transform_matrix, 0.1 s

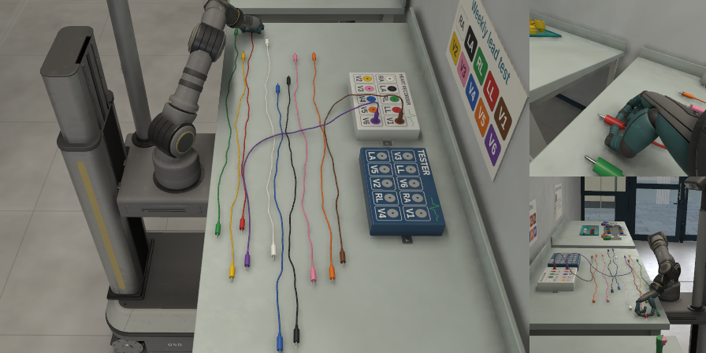R 261 563 847, -1 50 -87, 100 1 0, 1, tips 15 29 89, 15 48 90, 6 37 58. Base. Camera 333 -1155 1917, -1 69 -72, 100 1 -1
matrix: -0.010 1.000 -0.006 0.261 0.866 0.012 0.500 0.563 0.500 0.000 -0.866 0.847; gripper: 0.001; thumb: 0.015 0.029 0.089; index: 0.015 0.048 0.090; middle: 0.006 0.037 0.058
base: 0.000 0.000 0.000

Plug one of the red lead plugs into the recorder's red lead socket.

matrix: -0.010 1.000 -0.006 0.261 0.865 0.012 0.502 0.563 0.502 0.000 -0.865 0.858; gripper: 0.000; thumb: 0.016 0.035 0.086; index: 0.016 0.040 0.087; middle: 0.006 0.037 0.057
